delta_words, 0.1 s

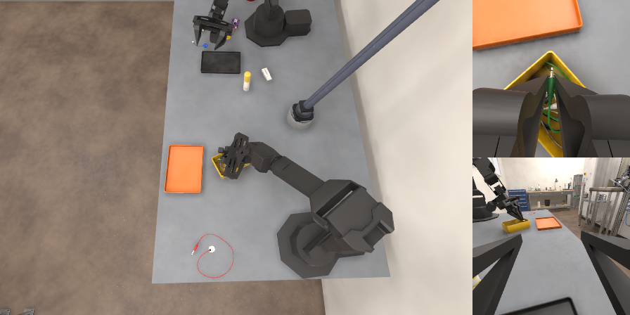R -98 703 670, -23 6 -97, -97 -4 23, 66. L -32 795 254, -46 88 13, 27 0 96, 6. Camera 847, 2 95 31, 100 -2 0

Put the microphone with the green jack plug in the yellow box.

R right 0 tipaway 0 L right 1 down 20 near 3 tipnear 1 tipright 2 close 4
